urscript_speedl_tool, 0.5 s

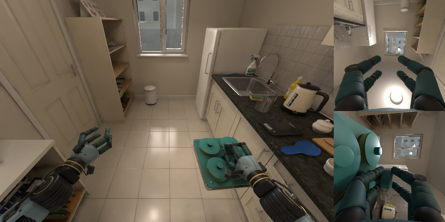R 257 420 348, -16 14 98, -2 -99 14, 11, tips 19 -16 131, 19 11 130, -19 11 129, -19 -18 131. L -260 368 374, 17 1 98, -98 0 17, 34, tips 19 25 131, 19 -25 131, -19 -25 131, -19 25 131. Base. Head 0 34. Camera 1111, 0 57 82, 100 0 0

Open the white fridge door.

speedl(in_tool([0.000, 0.000, 0.000, 0.00, 0.00, 0.00]), a=5) # right
rq_move(255) # right
set_thumb([0.000, 0.000, 0.000]) # right
set_index([0.000, 0.000, 0.000]) # right
set_middle([0.000, 0.000, 0.000]) # right
set_ring([0.000, 0.000, 0.000]) # right
speedl(in_tool([0.000, 0.000, 0.000, 0.00, 0.00, 0.00]), a=5) # left
rq_move(178) # left
set_thumb([0.000, 0.000, 0.000]) # left
set_index([0.000, 0.000, 0.000]) # left
set_middle([0.000, 0.000, 0.000]) # left
set_ring([0.000, 0.000, 0.000]) # left
set_base([0.023, 0.000, 0.000])
set_head([0.00, 0.00])
